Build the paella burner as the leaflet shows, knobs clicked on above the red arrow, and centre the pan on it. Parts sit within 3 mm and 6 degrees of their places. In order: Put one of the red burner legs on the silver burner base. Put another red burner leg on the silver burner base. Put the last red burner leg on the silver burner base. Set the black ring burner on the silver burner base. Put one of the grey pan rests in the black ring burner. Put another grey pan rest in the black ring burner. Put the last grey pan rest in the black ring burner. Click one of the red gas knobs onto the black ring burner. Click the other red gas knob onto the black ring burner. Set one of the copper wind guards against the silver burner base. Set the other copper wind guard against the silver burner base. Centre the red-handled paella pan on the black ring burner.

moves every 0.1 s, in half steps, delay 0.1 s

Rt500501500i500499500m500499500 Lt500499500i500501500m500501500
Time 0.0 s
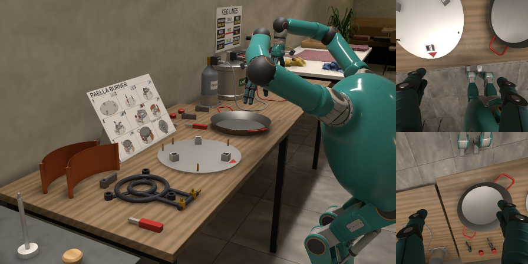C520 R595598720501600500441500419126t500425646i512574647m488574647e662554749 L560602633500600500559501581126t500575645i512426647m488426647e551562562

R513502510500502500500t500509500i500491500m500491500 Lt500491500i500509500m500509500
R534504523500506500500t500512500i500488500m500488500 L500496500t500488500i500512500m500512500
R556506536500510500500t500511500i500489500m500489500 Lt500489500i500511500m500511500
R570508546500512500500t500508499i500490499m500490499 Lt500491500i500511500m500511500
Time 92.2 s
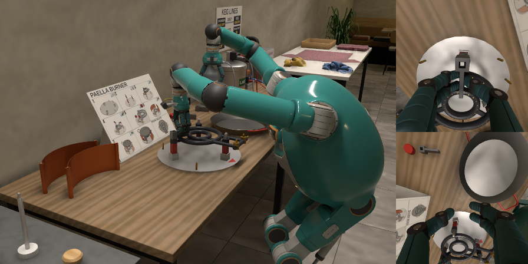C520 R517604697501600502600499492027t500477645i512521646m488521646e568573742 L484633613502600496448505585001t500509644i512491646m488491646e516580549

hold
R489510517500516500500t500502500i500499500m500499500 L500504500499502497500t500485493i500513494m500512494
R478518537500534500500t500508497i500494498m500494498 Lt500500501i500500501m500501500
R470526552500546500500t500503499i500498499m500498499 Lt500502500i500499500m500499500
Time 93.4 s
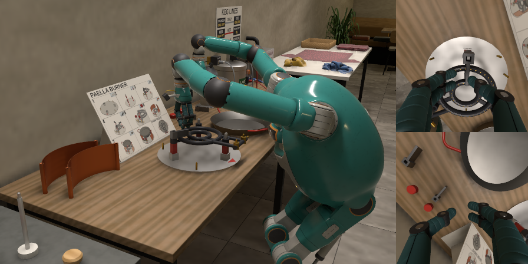C520 R500620726502600500551499414022t500480645i512519647m488519646e570577744 L487622610503600495449506586020t500519645i512482647m488482646e517576548

R470550551501558503500 L517426438e528446447
R475556546500558500500 L527440425501504498500e533454431
R477562540502556501500 L536458413e531474420
R484562528502552501500 L538474408498504499500e534490412
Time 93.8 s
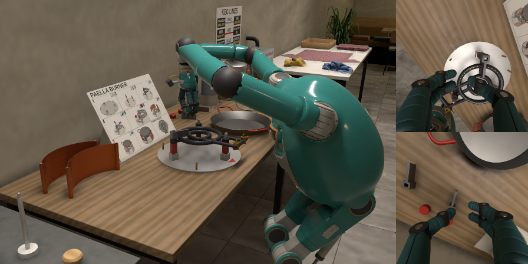C520 R494632737501600499509499400023t500480645i512520647m488519646e568579744 L492607595503600496451505587020t500519646i512482647m488481646e523565535

R491560518501546503500 L540482404e546484411
R497552507501530503500 L540490402500504500500e554484410
R501542503500518500500 L542492403501504498500e558494412
R500524500500508500500 L543498401499504497500e559506416
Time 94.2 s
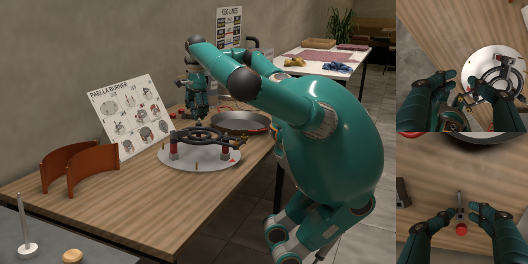C520 R492644740500600500480500402023t500480645i512520647m488519646e566580744 L501604574502600496454505589020t500519646i512482647m488481646e533562515

L540500402
L540498402500504500500
L542500403
L542500403501504498500
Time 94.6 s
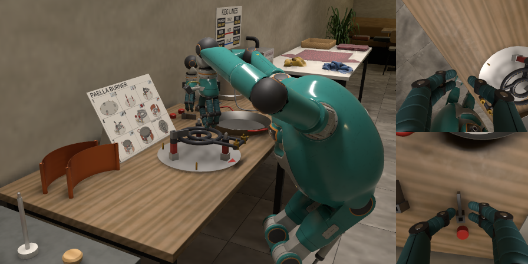C520 R492646740500600500477500403023t500480645i512520647m488519646e566581744 L510604552502600496456505590020t500519646i512482647m488481646e546565497

R500500500 L540500404499504497500
L540500404498504499500
L540500404
L537500411500502500500
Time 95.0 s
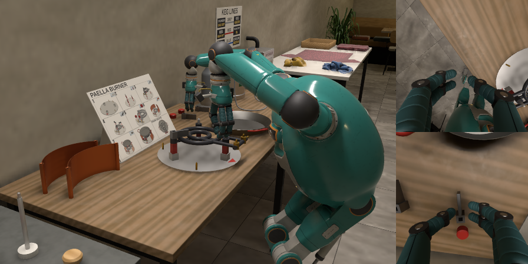C520 R492646740500600500477500403023t500480645i512520647m488519646e566581744 L520604530502600495459505591020t500519646i512482647m488481646e564570483

L532500429500504500500
L519500460
hold
hold
